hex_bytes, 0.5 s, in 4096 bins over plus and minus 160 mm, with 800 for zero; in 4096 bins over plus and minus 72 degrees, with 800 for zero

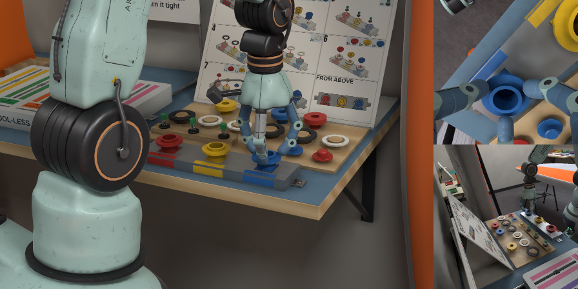R 65 526 1152, 0 100 0, 26 0 97, 40, tips 0 -28 147, 24 14 147, -25 14 146. Camera 1431, -2 41 91, 100 4 0

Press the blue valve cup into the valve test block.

801802822800800800DBB80084E7E37857BB7C98807C37D0
